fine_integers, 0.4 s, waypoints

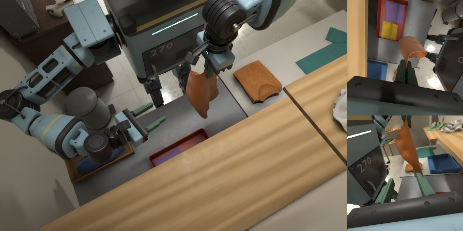R 325 -190 398, -20 94 -27, 98 21 0, 55. L 328 1 490, 0 -7 -100, -100 2 0, 3. Base. Camera 610 -234 1045, -35 13 -93, 47 88 -6
32504,-19036,39766,-12309,-15164,-9285,5541,32832,75,49042,21599,-22139,789,275,0,0,0

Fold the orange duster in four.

32371,-17982,41467,-12306,-15150,-9300,5541,32716,1081,49283,22325,-23259,-1170,334,11,-1,0
